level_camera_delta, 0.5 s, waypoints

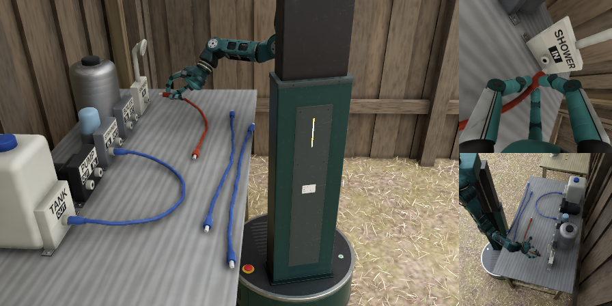R -240 616 1567, -82 56 12, -15 -41 90, 15, tips 0 -16 151, 13 7 151, -15 8 151. Base. Camera 686, -1 49 87, 100 3 0

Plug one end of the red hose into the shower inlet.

R472524501500493500485t500508497i500499500m509491495 B500500500
